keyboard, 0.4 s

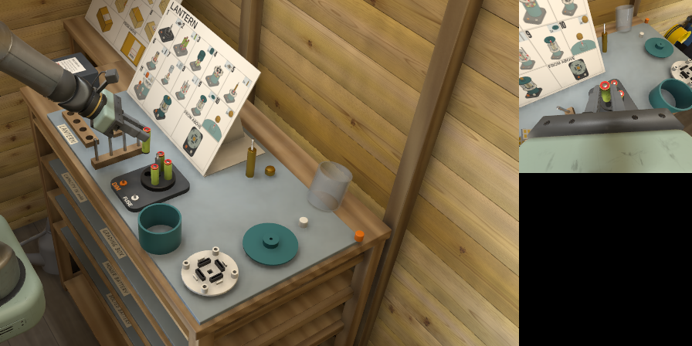R -194 940 1180, 78 62 12, 20 -7 -98, 17. Camera 1100, 5 66 75, 100 -8 0

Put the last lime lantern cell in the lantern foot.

> d1 f48 s8 i4 e1 l3 x7
